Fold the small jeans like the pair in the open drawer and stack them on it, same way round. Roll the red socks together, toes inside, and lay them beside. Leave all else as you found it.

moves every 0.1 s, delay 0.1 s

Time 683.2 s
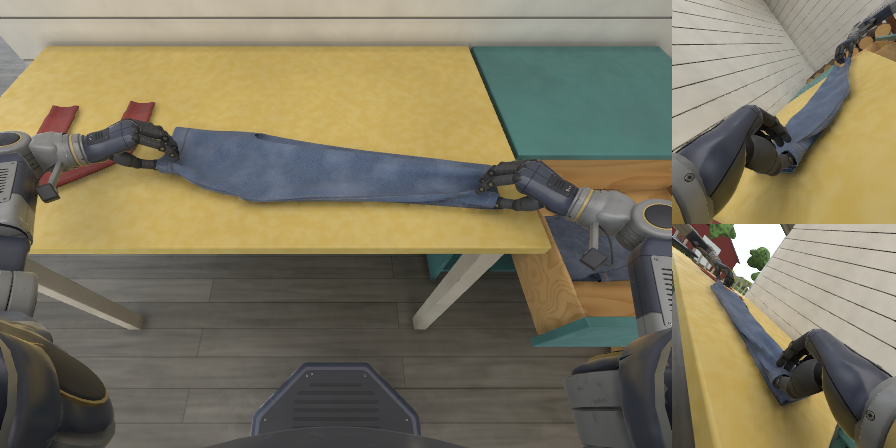C558 R573621342450577541441436548015t515531624i521561625m504562625r488560621l473561609e603611237 L410620365559577526430564469018t515471625i520438625m504437625r488438621l472436609e390593277 E500558

R501498499t500497500i500503500m500503500l500506500 Lt500505500i500497500m500497500l500496500
R503499499500498500500 L498499498i500497500m500498500
R505499498500497500500i500502500r500501500l500502500 L496499497r500499500
R508499497500496500500m500501500 L492499495r500499500
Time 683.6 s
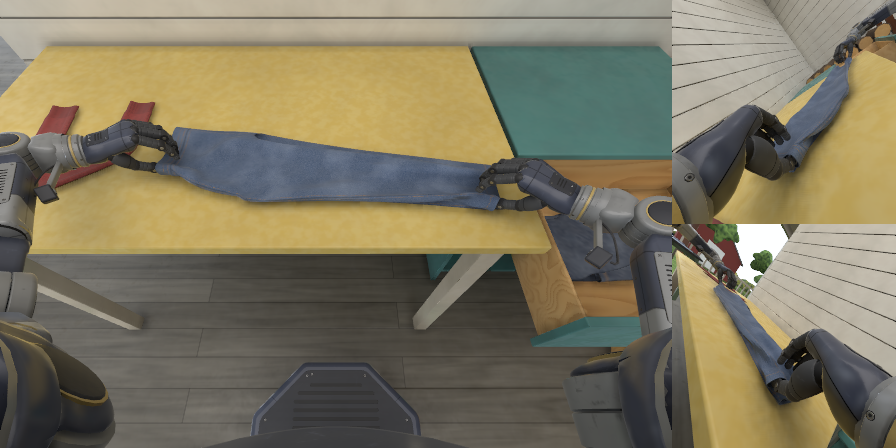C558 R573620342449577539439436547023t515528624i521565625m504566625r488566621l473568609e604610238 L409620364559577526430564469026t515475624i521434625m504434625r488434621l472432609e390593277 E500558

R511499496500496500500t500499500r500501500l500501500 L489499494i500499500m500499500l500499500
R512499496500497500500 L487498494t501500500
R513498496500497500500t500499500i500501500m500501500r500501500l500501500e508492504 L487498494t501498500i500499500m500499500r500499500l500499500
R514498496500497500500t500499500e509491505 L487497494
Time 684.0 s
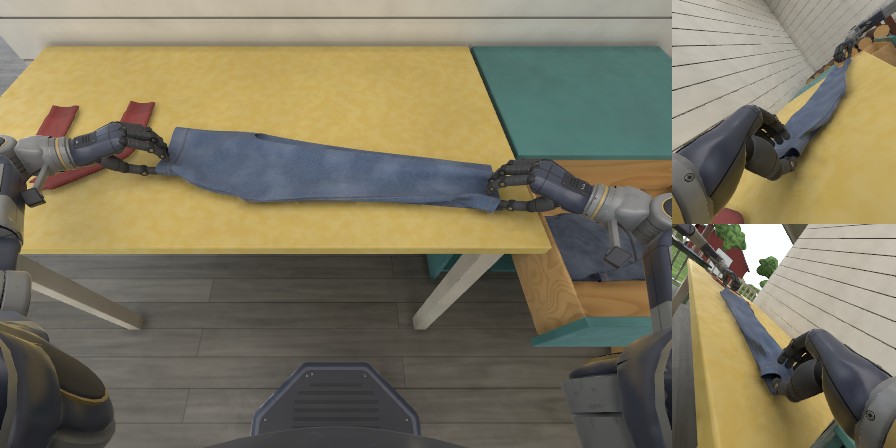C558 R578620341447577536437436543024t515527624i521566625m504566625r488567622l473569609e606608240 L404620362559577526430564469028t515476624i521433625m504433625r488433621l472431609e389592277 E500558

R513499497500496500500t500498500i500502500m500502500r500502500l500502500 L488496495t500499500i500498500m500498500r500498500l500498500
R512499499500494500500 L490496495
R511497501500492500500t500498500i500502500m500502500r500502500l500502500 L492495496t500501500i500498500m500498500r500498500l500498500
R511496505500491500500 L492492496e496491501
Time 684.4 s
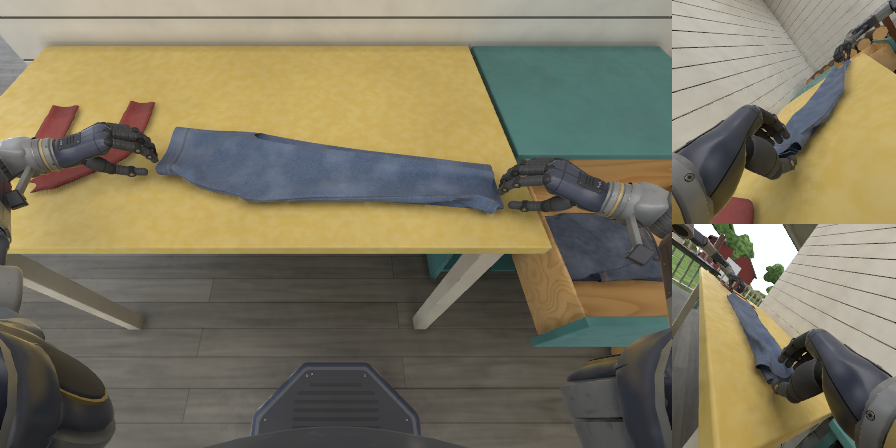C558 R584619340444577532434436538028t515526624i521568625m504568625r488569622l473571609e609604243 L400618360559577526430564469028t515475624i521432625m504432625r488431621l472429609e388590278 E500558

R511496508500491500500t500498500i500502500m500502500r500502500l500502500 L492489496t500502500i500498500m500498500r500498500l500498500e495490500
R511495509500491500500 L492488497
R510495509500491500500 L493488497
R506496506 L497491498
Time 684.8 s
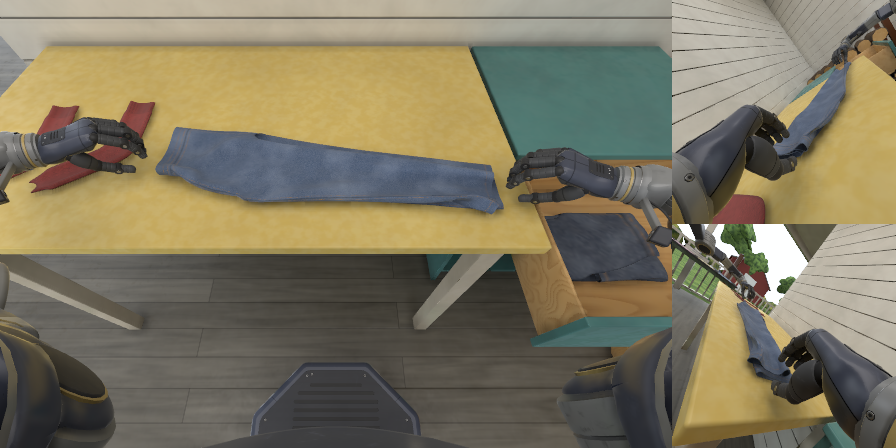C558 R588618343440576524429436529032t515524624i521570625m504570625r488571622l473573609e613598254 L396614359559577526430564469032t515476624i521430625m504430625r488429621l472427609e386587277 E500558

hold
hold
R500500499
hold
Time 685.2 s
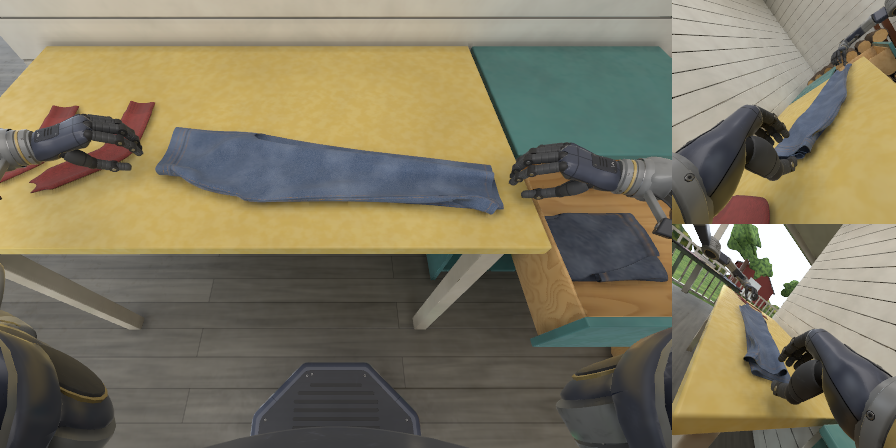C558 R589617344440576522428436527032t514524624i521570625m504571625r488571622l473573609e614595259 L395613359559577526430564469032t515476624i521429625m504429625r488429621l472427609e385586277 E500558

L500500499
hold
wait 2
R499498500500499498500
R498496501499497497500t501498500i500501500m500501500r500501500l500501500
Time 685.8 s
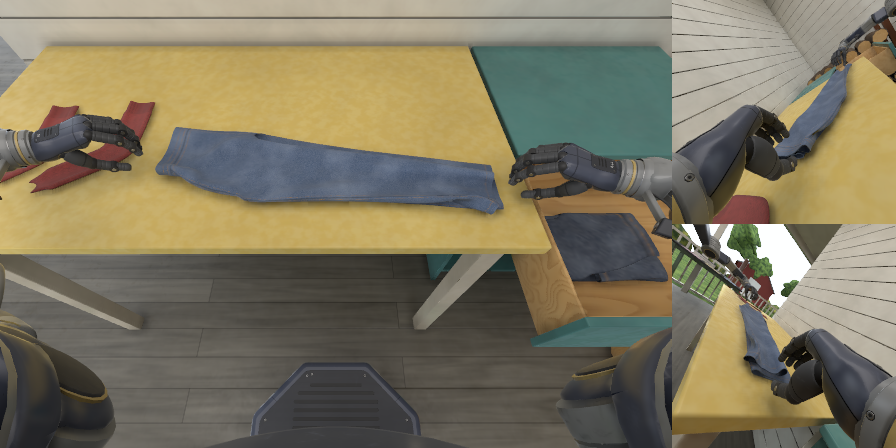C558 R589617345440577522428436527032t514524624i521570625m504571625r488571622l473573609e614595259 L395613359559577526430564469032t515476624i521429625m504429625r488429621l472427609e385586277 E500558

R497495502499496495500
R495494502499496493500t500497500i500503500m500502500r500502500l500503500
R494493503498495491500i500502500m500502500r500502500l500502500
R493493504497494490500t500497500i500503500m500503500r500503500l500503500
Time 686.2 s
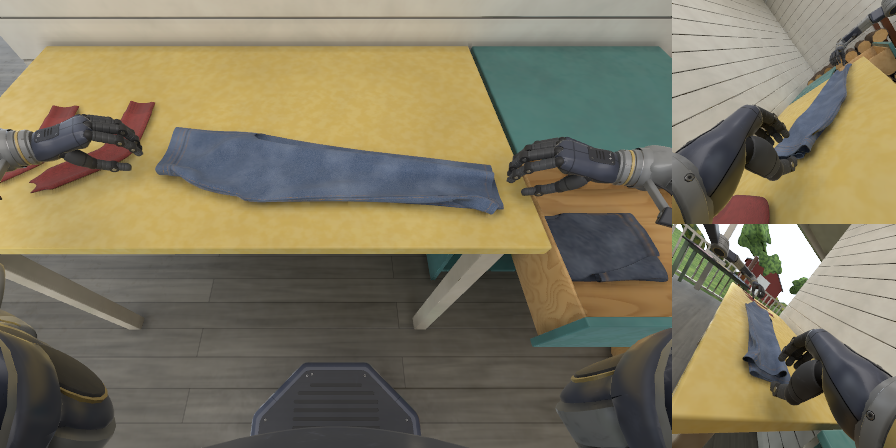C558 R588616345445581518422442524035t515522624i521572625m504572625r488572622l473574609e615592261 L395613359559577526430564469032t515476624i521429625m504429625r488429621l472427609e385586277 E500558

R491493505497492488500e505478517
R490495505497491486500t500497500i500503500m500503500r500503500l500503500e505476519
R488496506497492486500
R486498506497492486500t500497500i500502500m500503500r500503500l500503500
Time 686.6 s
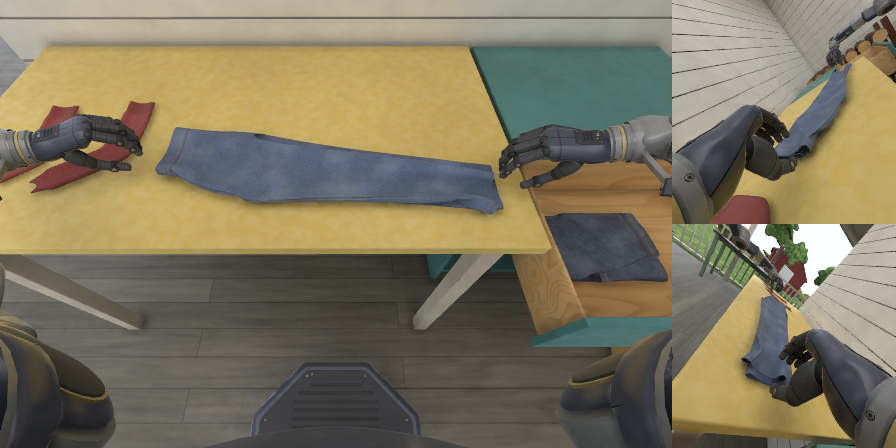C558 R585613347459591509411458517041t515519624i521575625m504575625r487575622l473577609e617583268 L395613359559577526430564469032t515476624i521429625m504429625r488429621l472427609e385586277 E500558

R484502506498492485500
R483506506499492484500t500498500i500502500m500502500r500502500l500502500
R486509505499492485500
R489510503499493487500
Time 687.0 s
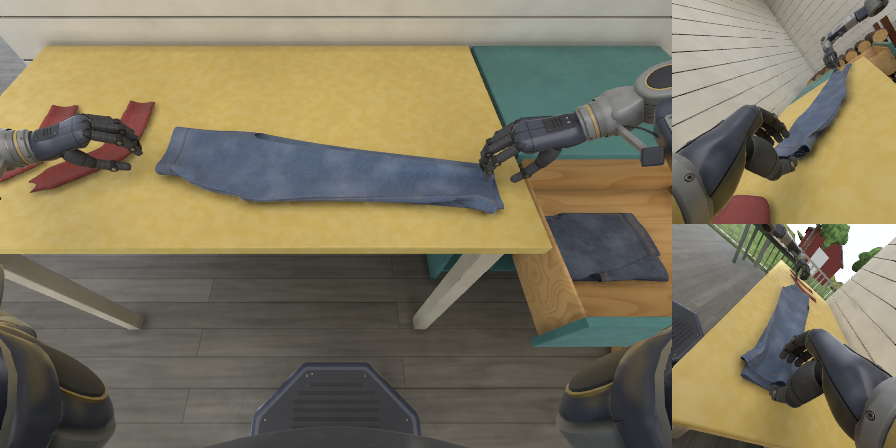C558 R579615350480598502402480506047t515516624i521577625m504578625r487578622l472580609e616576276 L395613359559577526430564469032t515476624i521429625m504429625r488429621l472427609e385586277 E500558

R494510501500496492500e497493509
R498509500
R500508499
R500507499 L501499499
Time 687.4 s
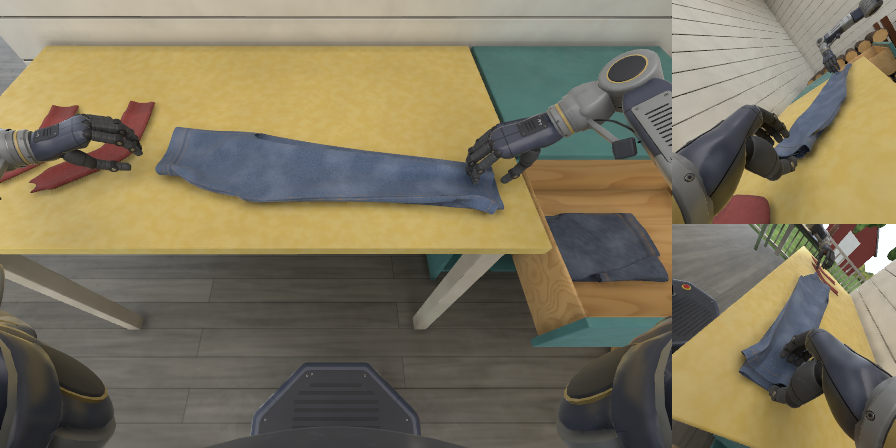C558 R577619351493600500400493500048t515516624i521578625m504578625r487579622l472581609e615574280 L395613359559577526430564469032t515476624i521429625m504429625r488429621l472427609e385586277 E500558

R501505499
R501504499
hold
R500500499
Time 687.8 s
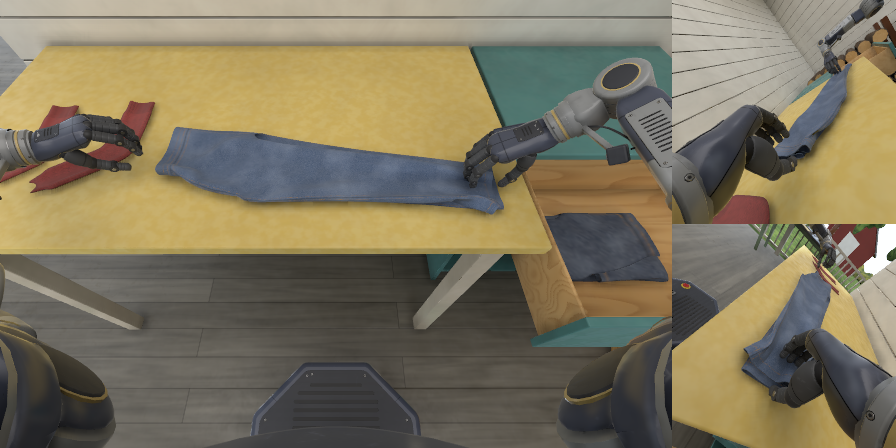C558 R577622351493600500400493500048t515516624i521578625m504578625r487579622l472581609e615576280 L395613359559577526430564469032t515476624i521429625m504429625r488429621l472427609e385586277 E500558

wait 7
R500501499
R500503499
R500504499
R500503499
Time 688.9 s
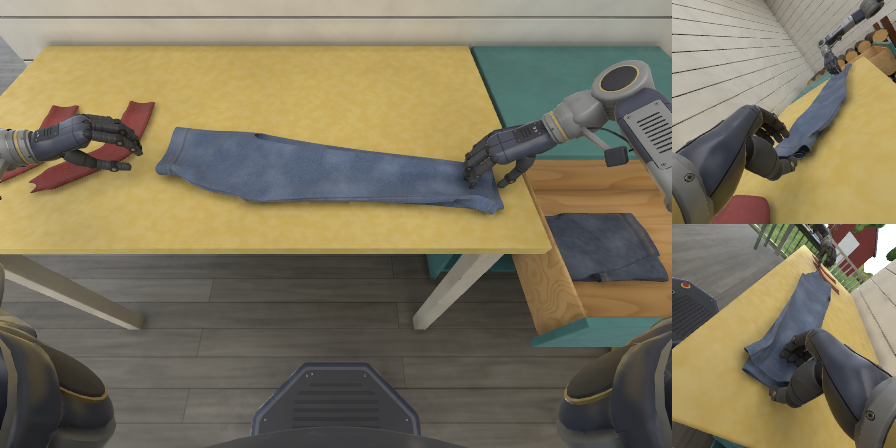C558 R577623351493600500400493500048t515516624i521578625m504578625r487579622l472581609e615576280 L395613359559577526430564469032t515476624i521429625m504429625r488429621l472427609e385586277 E500558

R500503499
R500503499
R500503499
hold
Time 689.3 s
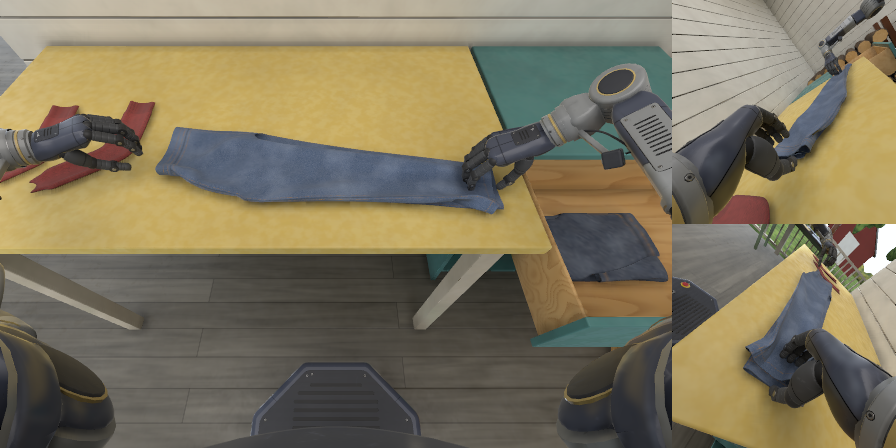C558 R576624352493600500400493500048t515516624i521578625m504578625r487579622l472581609e615577280 L395613359559577526430564469032t515476624i521429625m504429625r488429621l472427609e385586277 E500558

hold
hold
R500502499500500500500t501499500
Rm501500500
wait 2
Ri500501501m500501501
R501503498500500499500
R500503498500500498500
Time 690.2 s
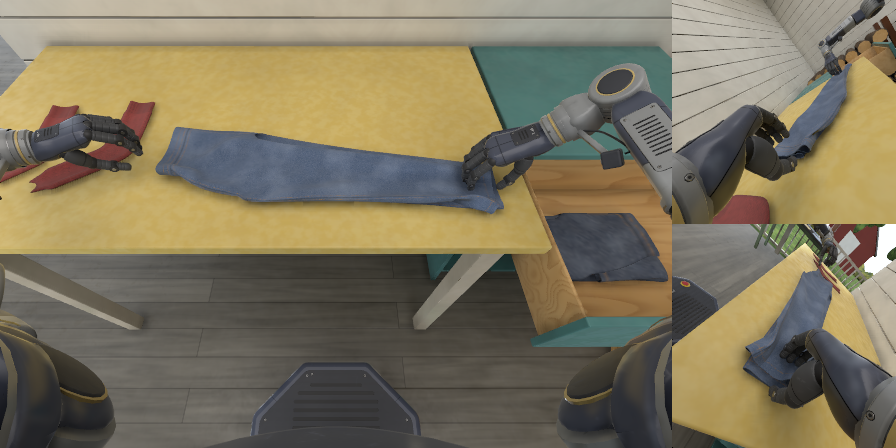C558 R576624352493600500400493500048t515515624i521578625m505578625r487579622l472581609e615577280 L395613359559577526430564469032t515476624i521429625m504429625r488429621l472427609e386586277 E500558

R500503499499500497500
hold
hold
R500504498500500499500t500505500i500496499m500499500r500493500l500493500
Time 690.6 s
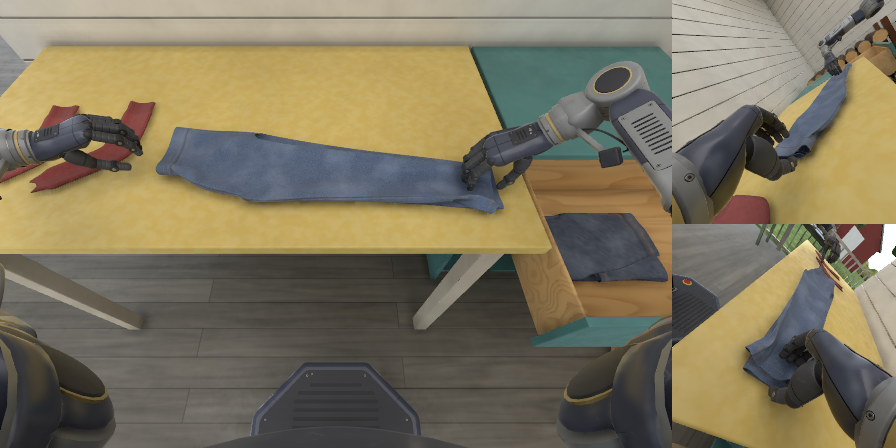C558 R576624352496600500400496500048t515515624i521578626m504578625r487579622l472581609e615576280 L395613359559577526430564469032t515476624i521429625m504429625r488429621l472427609e386586278 E500558

R499503498t501515498i500491498m500496499
R499503499t502529493i499484497m500492498
R499503499t504539485i499477494m500488497r500496500l500497500
R499503499t503532486i499478494m500488497r500495500l500495500
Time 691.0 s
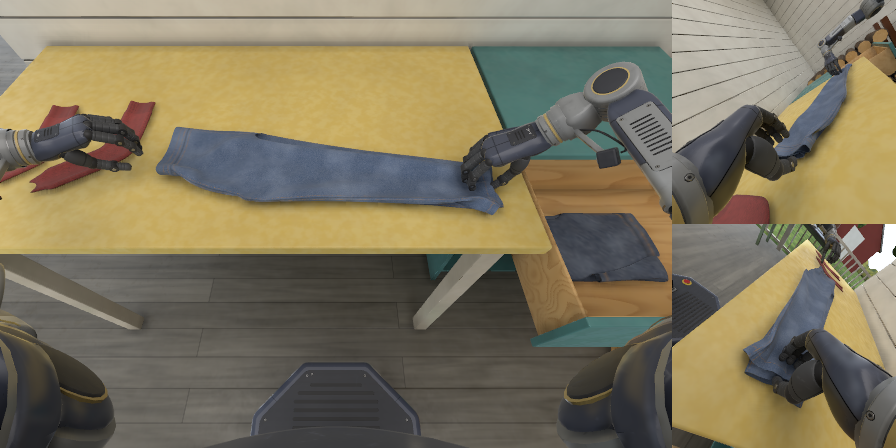C558 R575624352496600500400496500010t517543618i520565623m504570623r487571622l472574609e615576280 L395613359559577526430564469032t515476624i521429625m504429625r488429621l472427609e386586277 E500558

R500503498t501513495i500486496m500491499r500493500l500493500
R499503499t500501502i500491499m500495501r500494500l500493500
R499503499t499495504i500494500m500498502r500495500l500494500
R498503499t499494504i500495500m500500501l500497500
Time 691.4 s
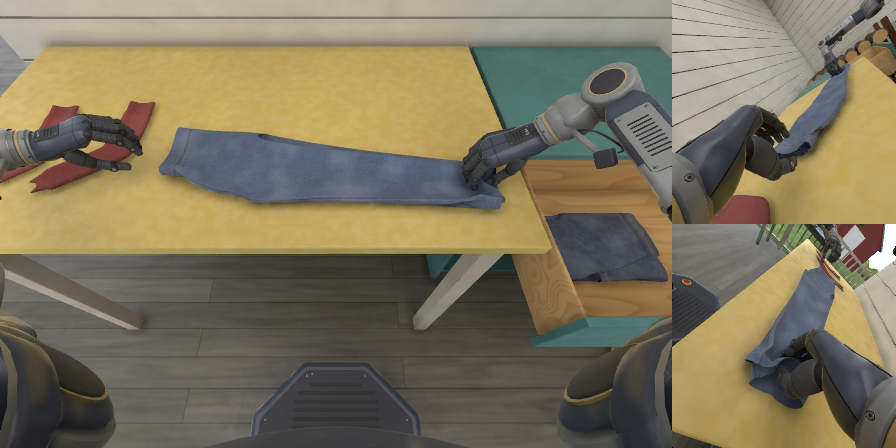C558 R575624352496600500400496500001t517546618i520562624m504563623r487565622l472566609e614577280 L395613359559577526430564469032t515476624i521429625m504429625r488429621l472427609e386586277 E500558

R498504499t499491503i501500500m500502501r500501500l500501500
R498504499t498488504i501504501m500503502l500503500
Rt499488504i501506502r500503500l500503500
R498503498t500497502i500504502r500496500l500496500
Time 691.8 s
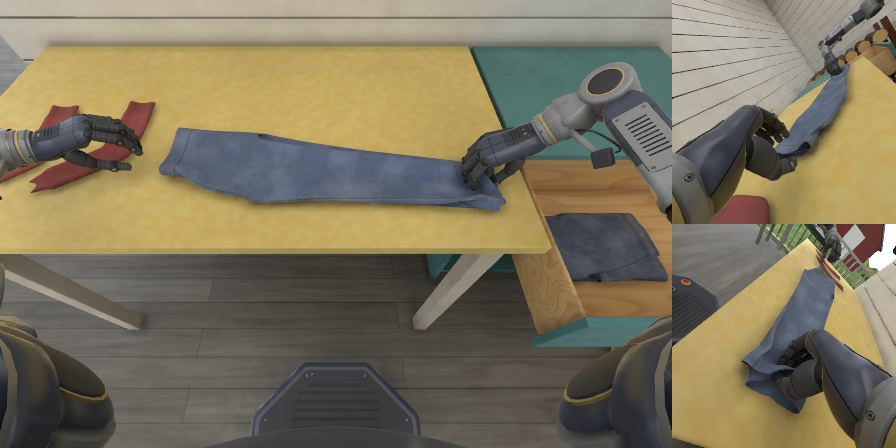C558 R574624352496600500400496500012t515534623i521560623m504562623r487564621l472567609e614577280 L395613359559577526430564469032t515476624i521429625m504429625r487429621l472427609e386586278 E500558

R497503498t501512497i500498500m500500501
R497504499t503527490i500490497m500495499r500495500l500495500
R497503499t504535482i499484494m500492497
R498503499t504532482i499483493m500492497r500498500l500498500
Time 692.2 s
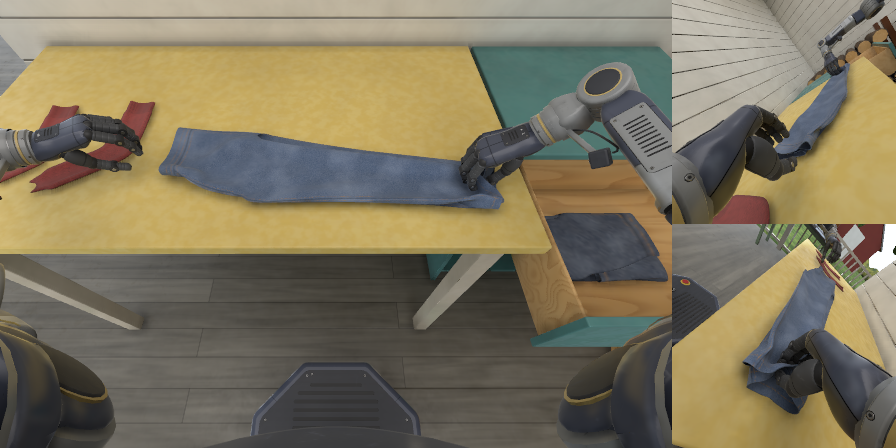C558 R573624352496600500400496500003t516541622i521558623m504559623r487560621l472562609e614577280 L395613359559577526430564469032t515476624i521429625m504429625r488429621l472427609e386586278 E500558

R498504499t504531482i499482493r500498500
R498503499i500481492m500492497l501498500
R497503499t505531481i500480492r500498500l501498500
R497504499t505532481m501491497r500498500l500498500
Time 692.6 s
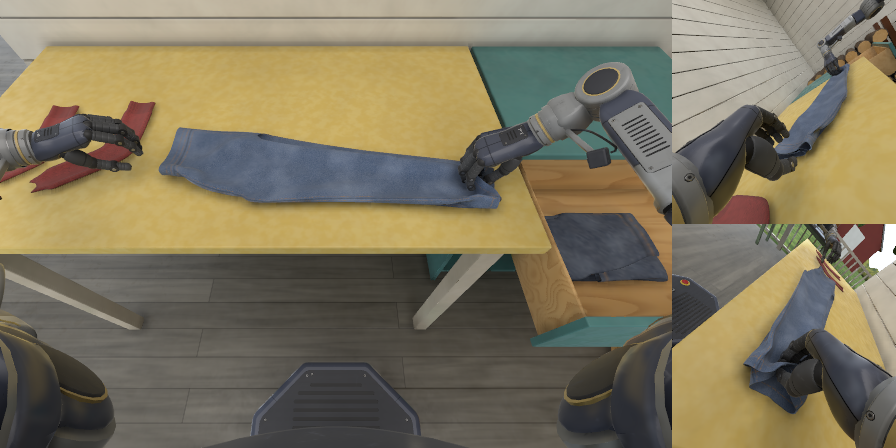C558 R572624352496600500400496500000t517544621i522559624m503558623r487558622l473559609e614577281 L395613359559577526430564469032t515476624i521429625m504429625r488429621l472427609e386586278 E500558

R497503499i498479491r500498500l500498500
Rr500498500l500498500
Rt504532481i498478491m500491497r500498500
Rl500499500
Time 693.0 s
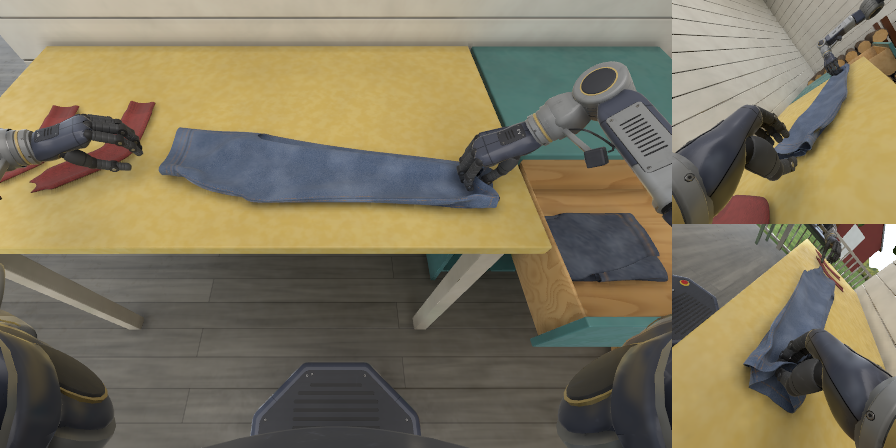C558 R571624352496600500400496500000t517544621i522559624m504557623r487555622l473557609e614577281 L395613359559577526430564469032t515476624i521429625m504429625r488429621l472427609e386586278 E500558

Rt505533480l500499500
Ri503477490m501491496r500499500
Ri503477490l500499500
hold
hold
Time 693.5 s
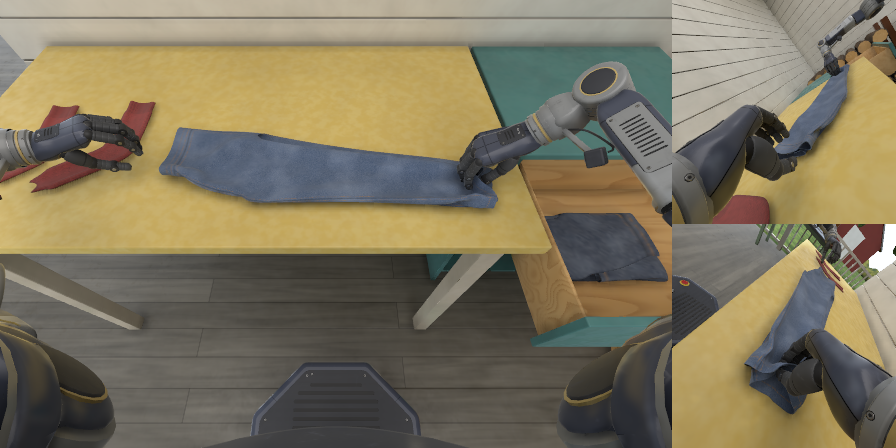C558 R571624352496600500400496500000t516544622i519559625m503556623r487554622l472556609e614577281 L395613359559577526430564469032t515476624i521429625m504429625r488429621l472427609e386586278 E500558

R500504498t504534479r500499500
hold
Rm501492496l500499500
R500499499500500500500
R499498498
R497496498i499476489
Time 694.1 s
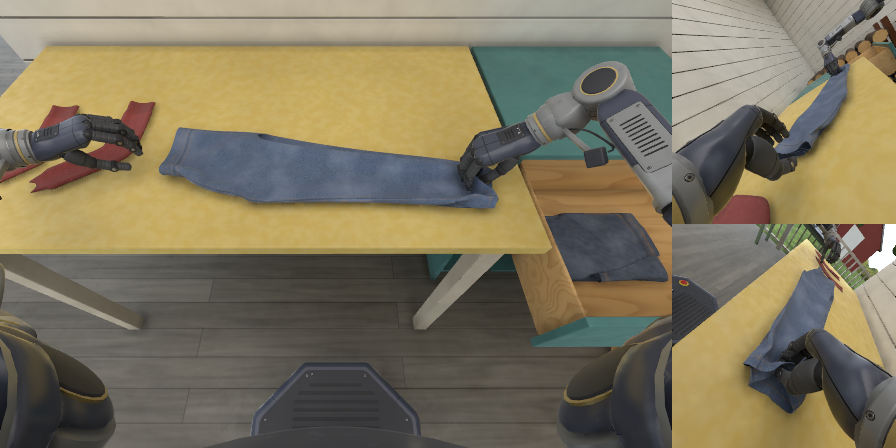C558 R571624352496600500400496500000t517544622i521559625m503555623r487553622l472555609e614577281 L395613359559577526430564469032t515476624i521429625m504429625r488429621l472427609e386586277 E500558

R496491498500499500500
R495486499
R493482500500500501500
R491479500500500502500
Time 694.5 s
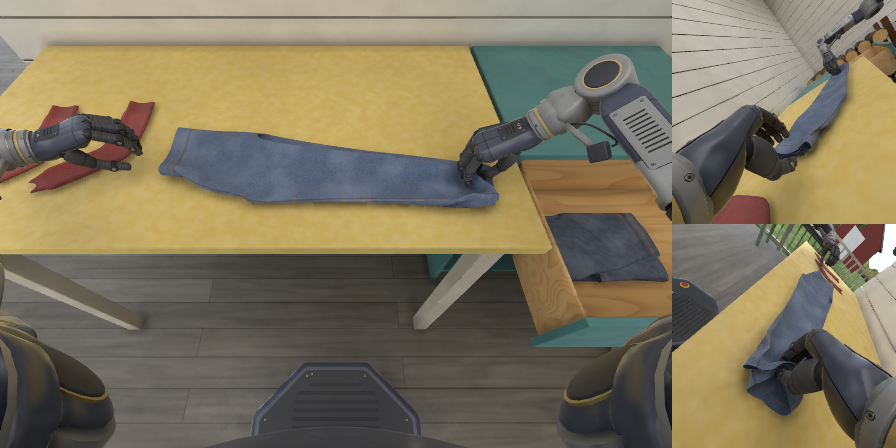C558 R569620351496600500400496500000t516544622i519559625m503555623r487553622l472555609e614576281 L395613359559577526430564469032t515476624i521429625m504429625r487429621l472427609e385586277 E500558

R490477500e500488505
R488477500
R486477499500500499500
R484477499500500498500
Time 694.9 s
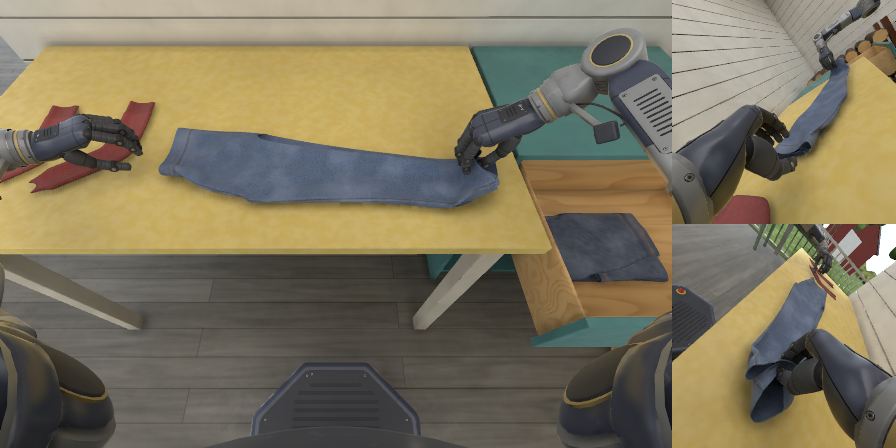C558 R565611352494600500400494500000t516544622i519559625m503555623r487553622l472555609e614572283 L395613359559577526430564469032t515476624i521429625m504429625r488429621l472427609e385586277 E500558

R483476500500500497500
R482478500499500497500
R481480500500500498500e495486510
R479482499500500497500e494484511
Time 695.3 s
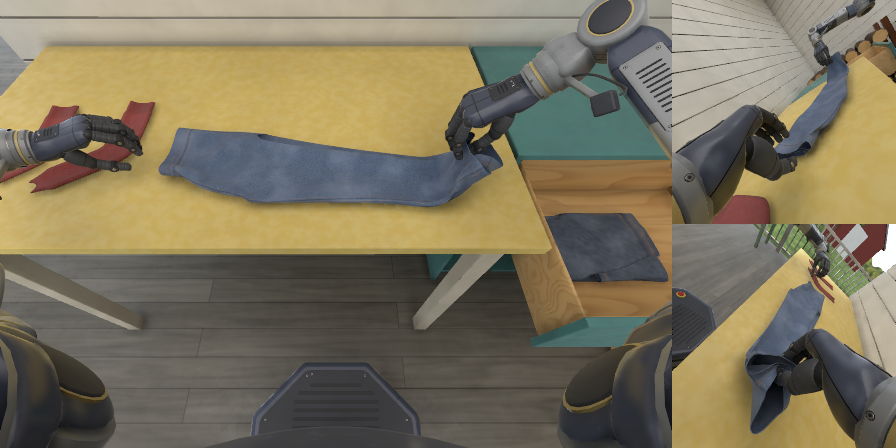C558 R557601352498600499400498500000t516544622i519559625m503555623r487553622l472555609e613566287 L395613359559577526430564469032t515476624i521429625m504429625r488429621l472427609e385586277 E500558

R478485499500500495500e492483513
R477487500500500493500
R474487500500500492500
R473489500501500492500
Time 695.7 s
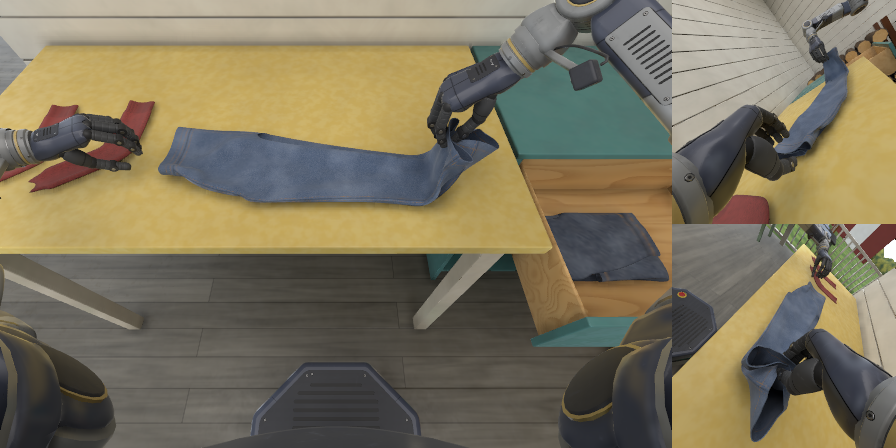C558 R548594352506600499400506500000t516544622i519559625m503555623r487553622l472555609e609558292 L395612359559577526430564469032t515476624i521429625m504429625r488429621l472427609e385586277 E500558

R473493500501500492500
R474498500500501491500e481483517
R474503500500501491500
R475508500500501492500
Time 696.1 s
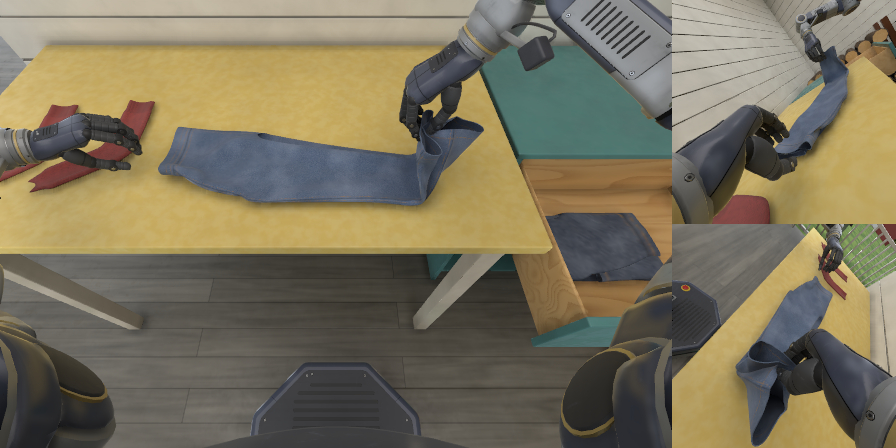C558 R536591353519598500402519500000t516544622i519559625m503555623r487553622l472555609e602551300 L395612359559577526430564469032t515476624i521429625m504429625r488429621l472427609e385586277 E500558

R475512500500501492500
R476515500500501492500
R477516499500502492500
R478517499500502492500e476497514
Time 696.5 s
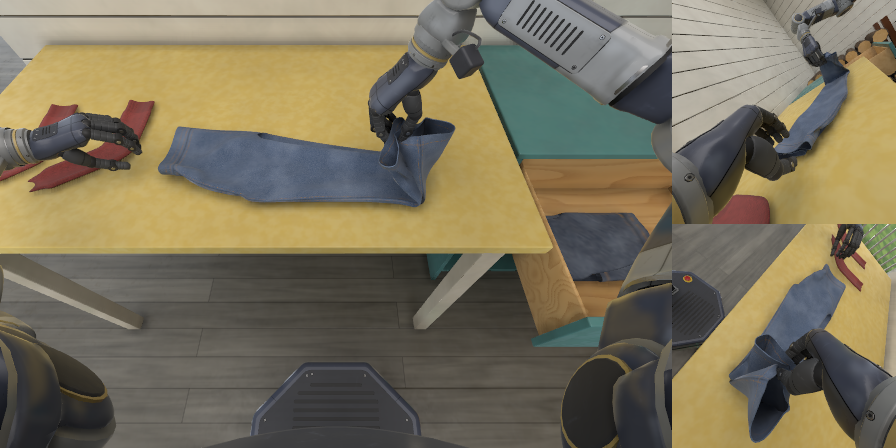C558 R526596353532595499405532501000t516544622i519559625m503555623r487553622l472555609e592548307 L395612359559577526430564469032t515476624i521429625m504429625r488429621l472427609e385586277 E500558

R478517499501501493500e476498513
R479517499501501494500e476501512
R480518499500502494500e474504512
R481519500500502494500e473503511
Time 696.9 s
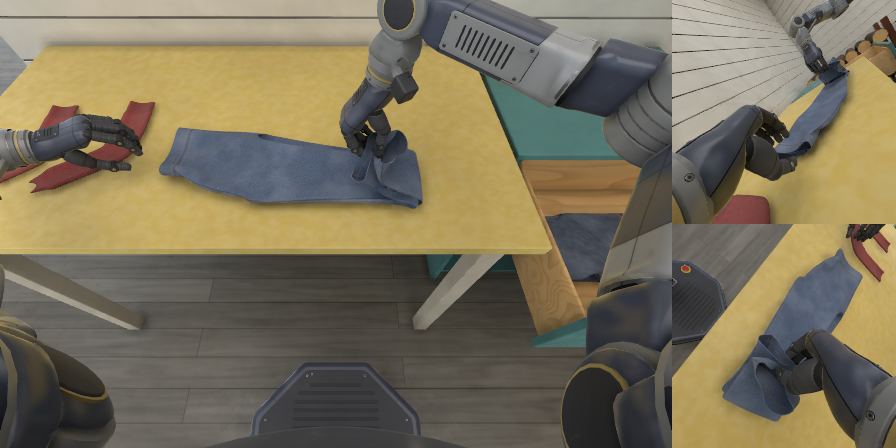C558 R516604353542591498409542504000t516544622i519559625m503555623r487553622l472555609e582549312 L395613359559577526430564469032t515476624i521429625m504429625r488429621l472427609e386586277 E500558

R481520500500501494500
R482518499500501494500
R485516499500501495500
R488514499500501496500
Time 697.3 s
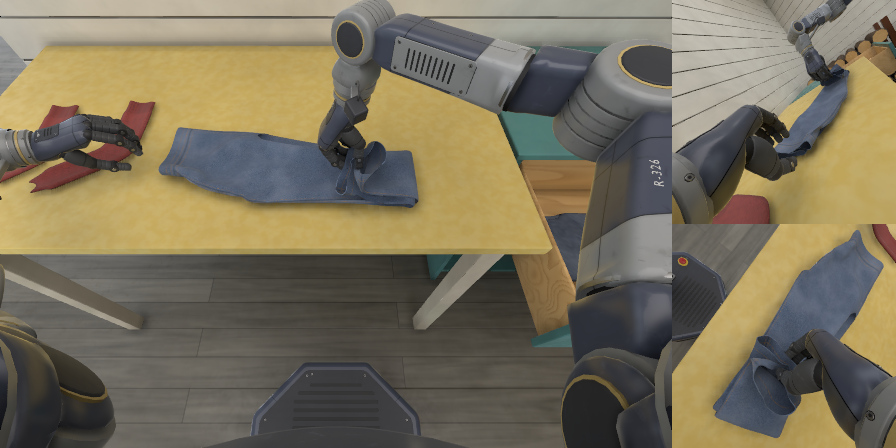C558 R507613353552585496415552506000t516544622i519559625m503555623r487553622l472555609e568551317 L395613359559577526430564469032t515476624i521429625m504429625r488429621l472427609e386586277 E500558

R491512499500501497500
R493509499500501498500
R495507499
R497504499500500499500
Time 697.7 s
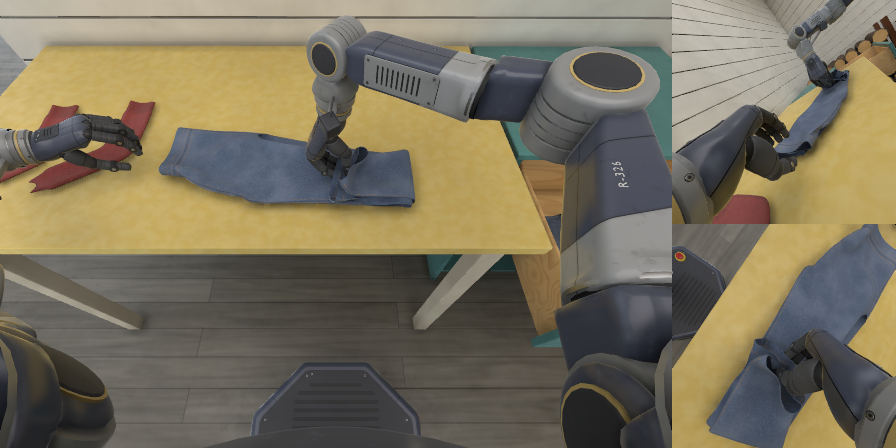C558 R503618353555583495417555507000t516544622i519559625m503555623r487553622l472555609e563553318 L395613359559577526430564469032t515476624i521429625m504429625r488429621l472427609e386586277 E500558

hold
hold
hold
hold
hold
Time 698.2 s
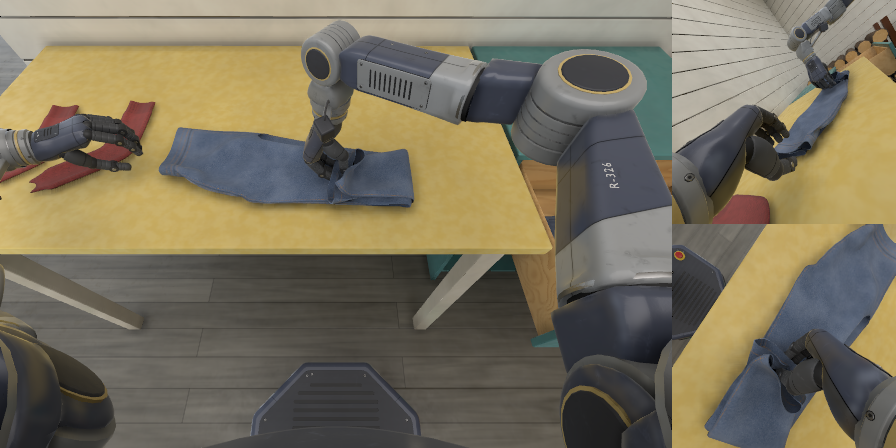C558 R502619353556583495418556507000t516544622i519559625m503555623r487553622l472555609e562554318 L395613359559577526430564469032t515476624i521429625m504429625r488429621l472427609e386586277 E500558

Rt504528485i501479492m502493498 L501498499500501501500
Rt503524487i501481493m501495498 L502497499499501503500t500501500l500499500
R500499499t501517492i501485495m501497499r500501500l500502500 L503497498499502504500
R499498499501500500500t499502499i500495498m500502500r500505500l500506500 L502497498499502504500i500499500m500499500r500499500
R499497499t498490502i500501500m500505501r500508500l501507500 L502496498499502504500t500501500
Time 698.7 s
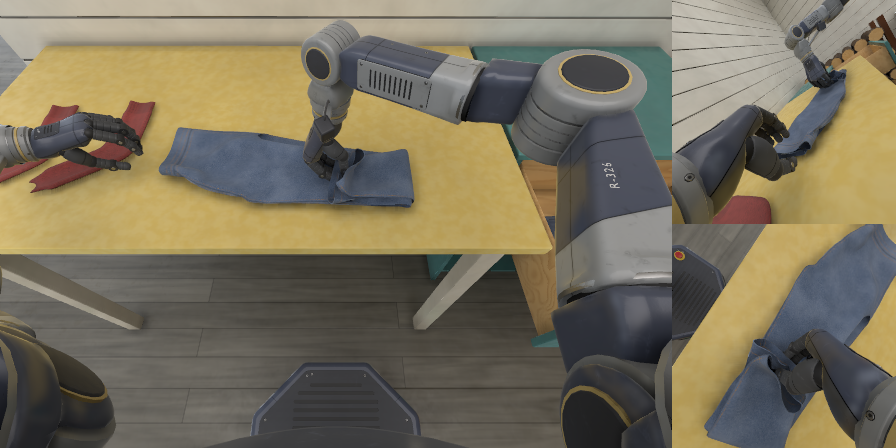C558 R502619353556583495418556507000t517544622i521559625m504555624r487553622l472555609e562554318 L396612358557579524427562470033t515477624i521429625m504429625r488429621l473426609e385585277 E500558

R499497499t498489502i500502500m500505501r500507500l500507500 L503496498499502503500r500499500l500499500
R499497499t498487502i500505500m500507501r500506500l500506500 L503496498499501503500
R499497499t499492501i500504500m500504501 L504497498499502504500t500501500i500499500m500499500r500499500
R498496500t500495500i500504500m500504500r500504500l500504500 L504497497499502504500
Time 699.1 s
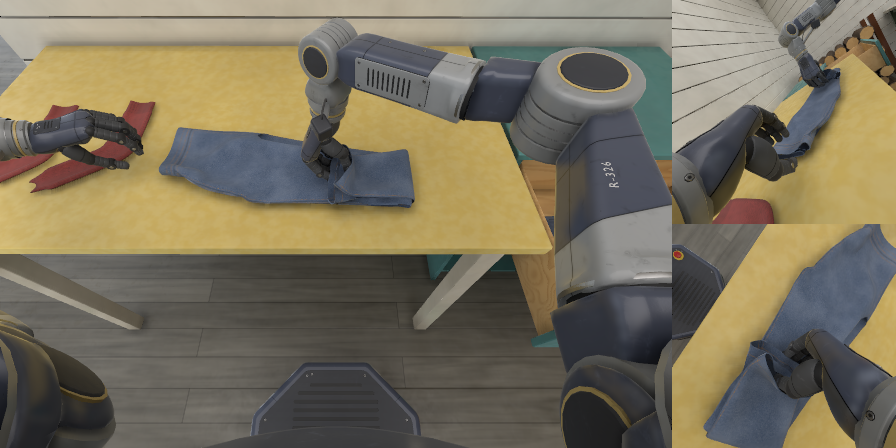C558 R501618353556583495418556507017t515531624i521562625m504563625r487562622l473564609e561553319 L396611358553582521423557471034t515478624i521428625m504428625r487428621l473425609e385583277 E500558

R497496500i500503500m500503500r500504500l500504500 L504496498499502503500t500502500i500499500m500499500r500499500l500499500
R495496500 L504496497498502504500m500499500r500499500
R492496500t500498500i500502500m500502500r500502500l500502500 L505496497498503505500t500502500i500499500m500498500r500498500l500498500
R488495499t500499500e485495501 L506495497498503505500i500499500r500499500
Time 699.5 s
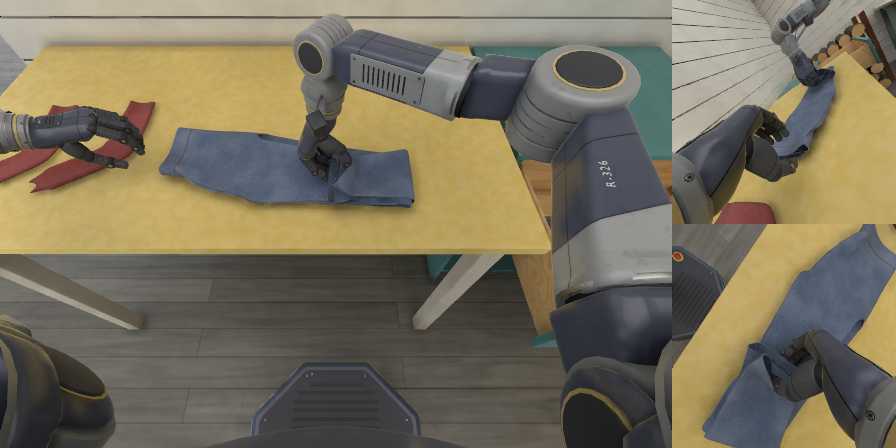C558 R500617354556583495418556507023t515528624i521566625m504566625r487566622l472568609e559553319 L397610357549585518419552472037t515479624i521427625m504427625r487427622l473425609e384582277 E500558

R486493499t500498500i500502500m500502500r500502500l500502500 L507495496499504505500i500498500r500499500
R488491498501501502500 L506496496499504506500t500501500r500499500l500499500
R491489497501501503500t500498500i500502500m500502500r500502500l500502500 L506496497498503506500t500502500i500498500m500499500r500498500l500498500
R494484496500500504500t500498500 L507496497498503507500
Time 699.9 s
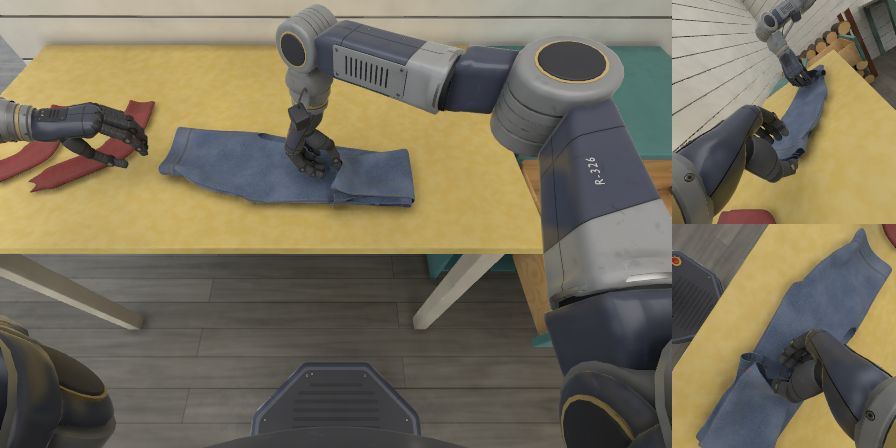C558 R494614354555583495417555508027t515526624i521568625m504568625r487568622l472570609e555550319 L399609356542590513414544476040t515480624i521426625m504426625r487425622l473423609e384580277 E500558

R496480496500499505500t500497500i500502500m500502500r500502500l500502500 L507497497498504507500t500502500m500498500
R498480496501500506500 L507497498498504507500i500499500r500499500
R500482496501500506500t500497500i500503500m500503500r500503500l500503500 L507497498499504507500i500499500r500499500l500499500
R508483495501500507500 L507497498499504507500e500492503
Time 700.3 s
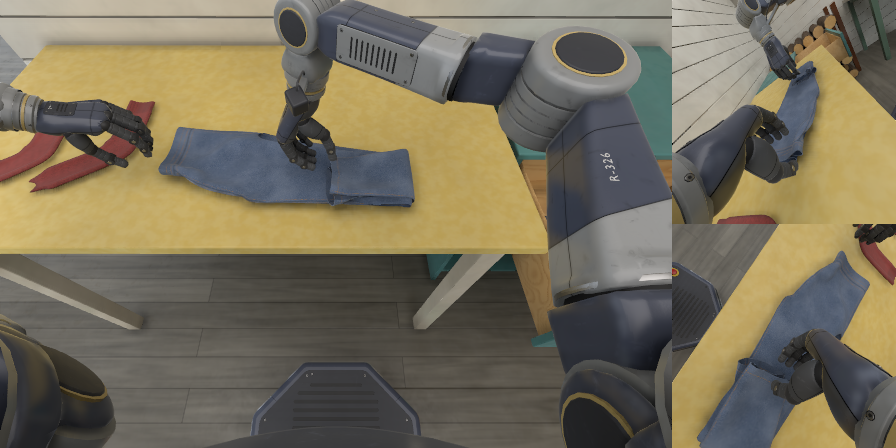C558 R491606352549587496413549508031t515524624i521570625m504570625r487570622l472572609e557548319 L402608355533594508408534479043t515482624i521424625m504424625r487424622l473422609e383577278 E500558

R517485493501500509500t500496500i500504500m500504500r500504500l500504500 L507497497499504506500t500501500i500499500m500499500r500499500l500499500e499490503
R528487491500499510500 L507496497499504505500e500492503
R538489489500499511500t500496500i500503500m500503500r500504500l500504500e551503486 L506496497500504505500t501502500i500499500m500499500r500499500l500499500
R545490487501500511500i500502500m500502500e556506480 L507498497500504506500
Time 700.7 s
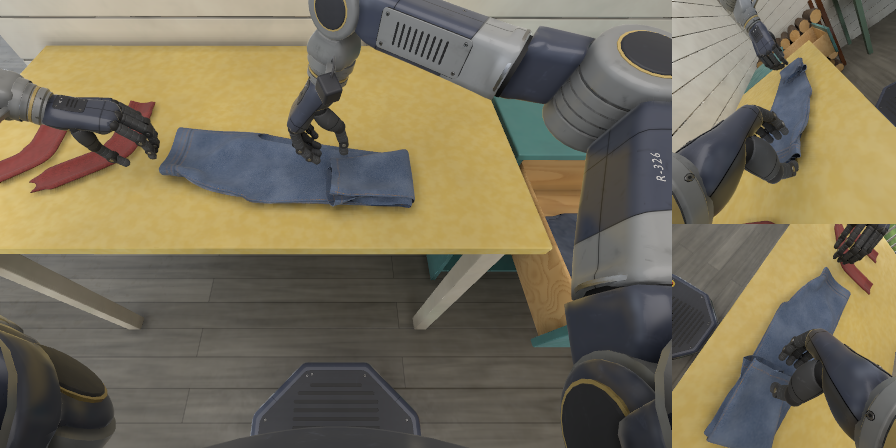C558 R497600350538593498408538508039t515520624i521574625m504574625r487574622l472576609e571547316 L404607355525597505405525484045t514483624i521423625m504423626r487423622l473421609e382574278 E500558

R547491486501500510500t501496500i500503500m500503500r500503500l500503500e556509474 L506498498499504506500i500499500m500499500r500499500l500499500
R546493487500499510500i500503500m500503500l500503500e549513472 L505498498499504506500l500499500
R543496488500499510500t500497500i500504500m500504500r500503500l500503500e542515471 L505498498499503505500
R538498489500499509500t500498500 L505499497499503504500
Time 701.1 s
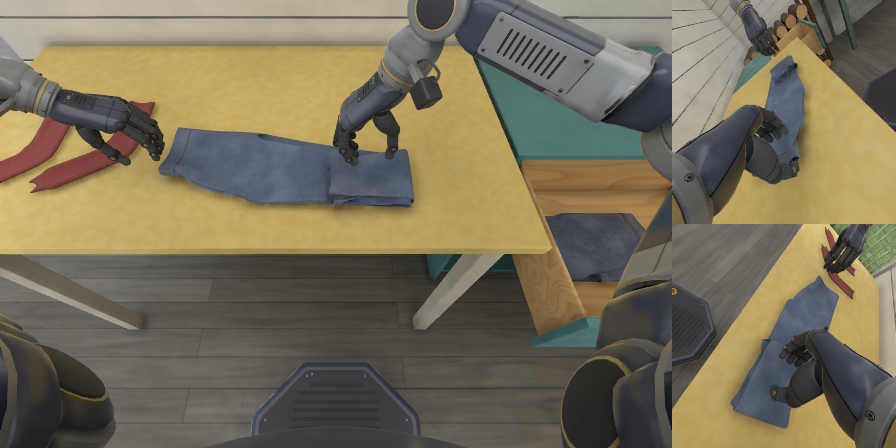C558 R516596345522597499403522508046t515516624i521577625m504577625r487578622l472580609e595551305 L405607354516599502402517490047t515484624i521422625m504422626r487422621l473420609e382572280 E500558

R534499490500499508500t500497500i500503500m500503500r500503500l500503500 L505499497500503504500
R532500490500499507500 L504499498500503503500
R531501490500499507500t500497500i500503500m500503500r500503500l500503500e520516475 L504499498500503503500
R530502490500499508500e518516474 L504500498500503503500
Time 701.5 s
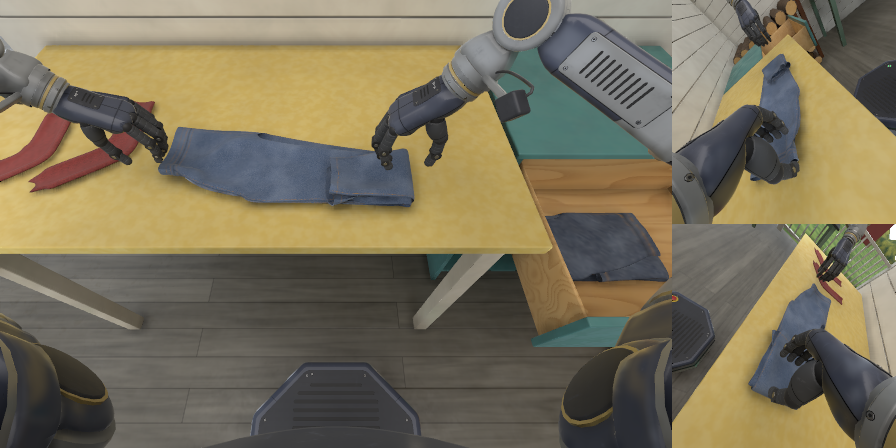C558 R531596341509600500401509506053t515513624i521581625m504581625r487581622l472584609e609559292 L407606353511599501401511494048t515484624i521422625m504422626r487422621l473419609e382571281 E500558

R529503491500499508500t500497500i500503500m500503500r500503500l500503500e517518472 L504500498500503503500
R528505491500499508500e513520474 L503500498500503503500
R526506491500498507500t500498500e510517477 L503500498500502502500
R516504495500499504500e505510487 L502500499500501501500
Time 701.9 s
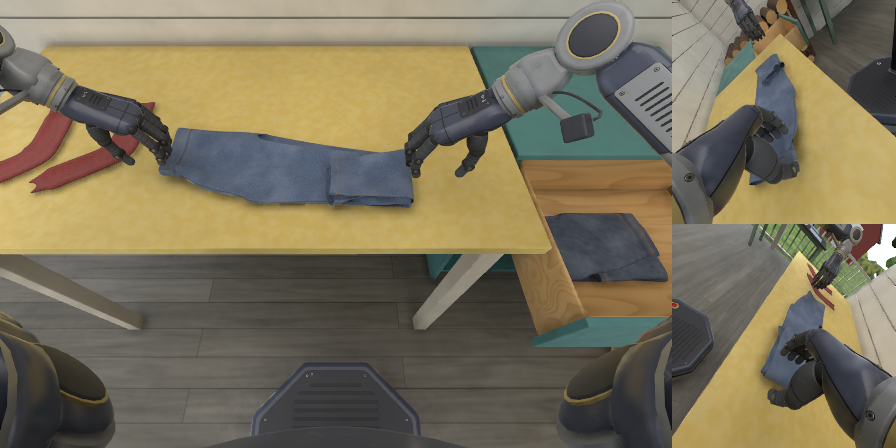C558 R543598337497600501400497505059t515510624i521584625m504584625r487584622l472587609e617567280 L408607353506600500400506499048t515484624i521422625m504422626r487422621l473419609e382570282 E500558

R505500498 L501500499
hold
hold
R500500499 B501500500
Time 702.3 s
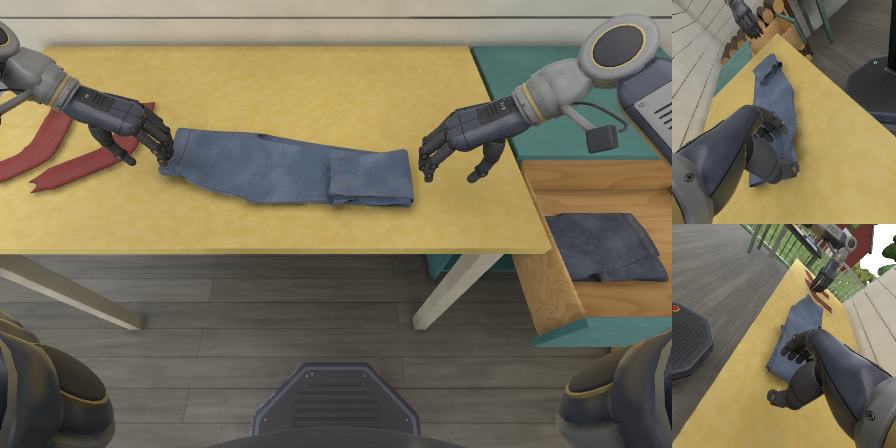C558 R547599336493600501400493504060t515509624i521584625m504584625r487584622l472587609e618569276 L408608353505600500400505500048t515484624i521422625m504422626r487422621l473419609e383570282 E500558

B508499500
B520498500
B533497500
B541496500
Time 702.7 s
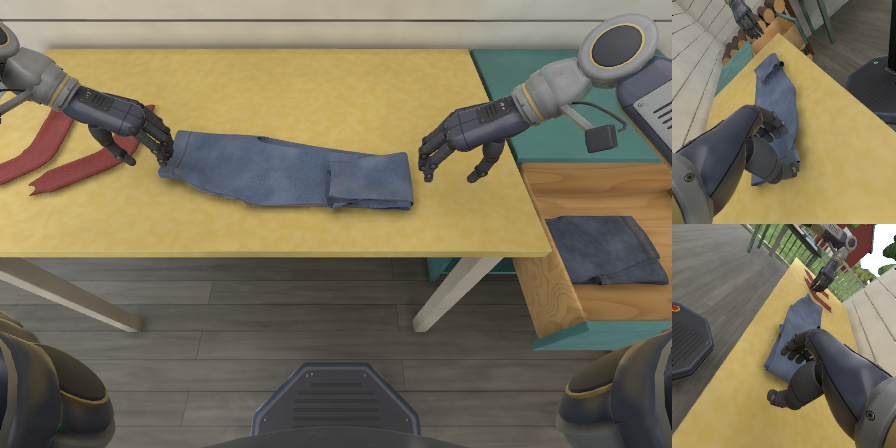C558 R547598337493600501400493504060t515509624i521584625m504584625r487584622l472587609e618570278 L408607354505600501400505500048t515484624i521422625m504422626r487422621l473419609e383570284 E500558

B543495500
B538496500
B527497500
B512499500
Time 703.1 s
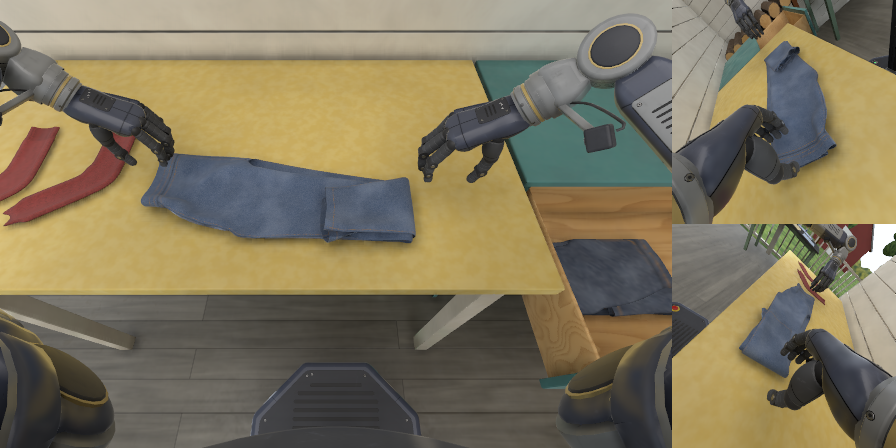C558 R547599335493600500400493504060t515509624i521584625m504584625r487584622l472587609e618569276 L408608352505600500400505500048t515484624i521422625m504422626r487422621l473419609e382570281 E500558

hold
hold
hold
hold
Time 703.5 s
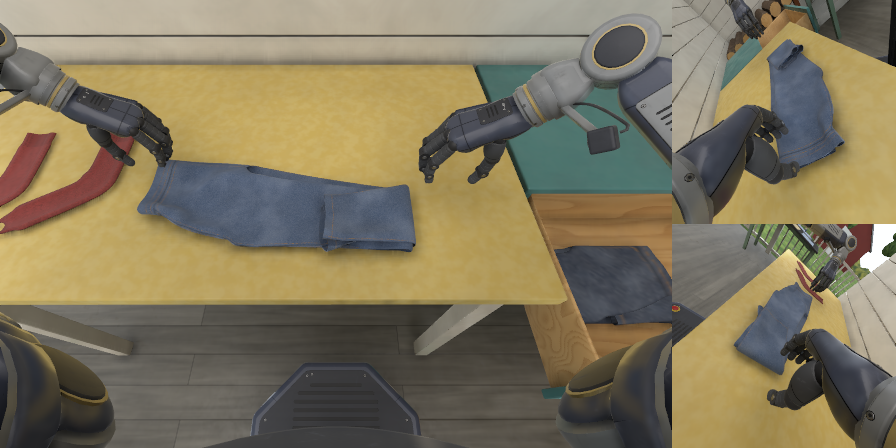C558 R547598336493600501400493504060t515509624i521584625m504584625r487584622l472587609e618569277 L408607353505600501400505500048t515484624i521422625m504422626r487422621l473419609e382570282 E500558

hold
hold
hold
R504499498 L501501497
